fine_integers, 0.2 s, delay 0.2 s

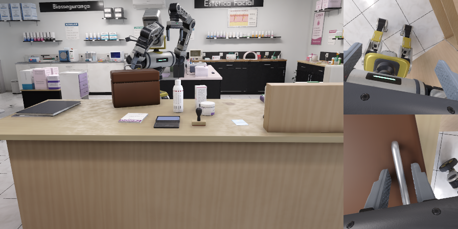R 371 -446 1171, -23 -38 -90, -90 43 4, 32. L 279 -17 1326, 0 0 -100, 0 -100 0, 110. Camera 1740 -1332 1305, -73 63 -26, 66 75 -2
37134,-44594,117133,14629,-22912,2859,3187,27898,-1737,132588,31397,23,-18,11000

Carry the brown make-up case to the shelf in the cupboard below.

37115,-44506,120474,14621,-22921,2851,3187,29733,-3777,130184,30221,151,-626,11000
